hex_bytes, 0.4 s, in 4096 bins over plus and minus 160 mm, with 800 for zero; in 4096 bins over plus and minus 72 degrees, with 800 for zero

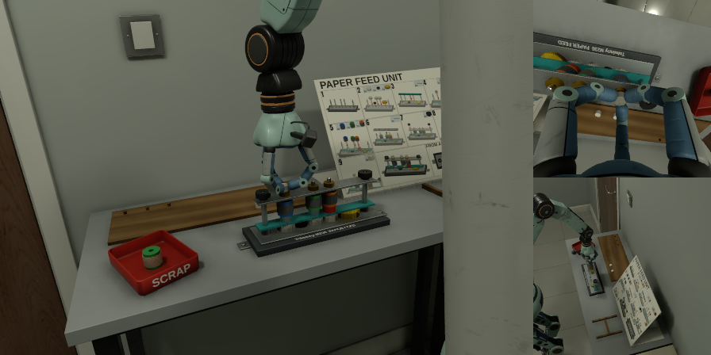R 14 258 648, 0 100 1, -100 0 0, 13, tips 0 -16 131, 10 6 132, -13 7 131. Base. Camera 357, -2 34 94, 100 7 0

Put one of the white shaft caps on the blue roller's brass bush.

7FE7FC7A37FB8047C7C4F80078C81188384780C7A183A80C800800800
